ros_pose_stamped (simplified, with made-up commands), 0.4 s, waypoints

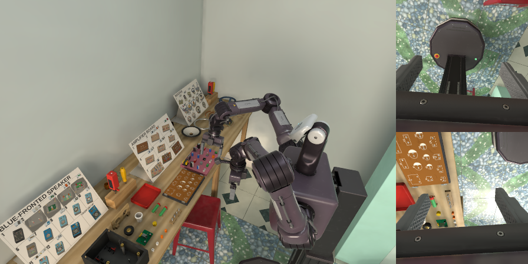R 475 -255 1089, 5 24 -97, -98 19 -1, 92. L 307 -18 1130, 0 0 -100, 0 -100 0, 110. Base. Camera 272 779 1964, 21 -80 -57, -96 -28 3
right_pose: {position: {x: 0.4755, y: -0.2554, z: 1.0890}, orientation: {x: -0.633, y: 0.764, z: 0.078, w: 0.098}}
right_gripper: {position: 0.0921}
left_pose: {position: {x: 0.3071, y: -0.0176, z: 1.1300}, orientation: {x: 1.000, y: 0.000, z: -0.001, w: 0.000}}
left_gripper: {position: 0.1100}
base: {forward: 0.0000, left: 0.0000, turn_left: 0.000}

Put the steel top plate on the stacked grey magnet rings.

right_pose: {position: {x: 0.4761, y: -0.2574, z: 1.0890}, orientation: {x: -0.634, y: 0.764, z: 0.080, w: 0.093}}
left_pose: {position: {x: 0.3077, y: -0.0195, z: 1.1300}, orientation: {x: 1.000, y: 0.000, z: 0.000, w: -0.001}}
base: {forward: 0.0286, left: 0.0065, turn_left: 0.008}
